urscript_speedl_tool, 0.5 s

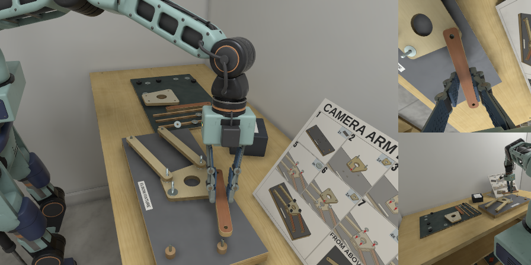R 69 432 452, 1 99 -17, 100 0 5, 24. Base. Camera 541, 3 53 85, 100 -5 0

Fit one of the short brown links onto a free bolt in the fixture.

speedl(in_tool([-0.001, -0.003, 0.021, 0.00, 0.00, 0.00]), a=5)
rq_move(227)
set_base([0.000, 0.000, 0.000])
